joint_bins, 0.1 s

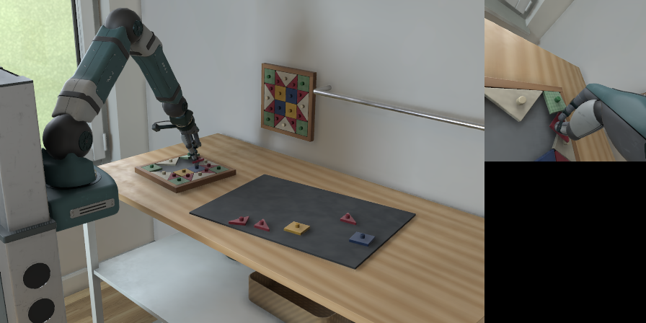R joints -25 41 104 -4 -19, 608 261 38, 15 -15 -98, 76 65 1, 0, tips 15 37 124, 17 55 125, 6 44 72. Torso joints 572. Base. Camera -488 -1322 710, 60 73 -34, 77 -64 0

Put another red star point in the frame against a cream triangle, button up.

128 128 128 128 128 0 128 128 128 128 127 128 128 128 128 128 128 128 128
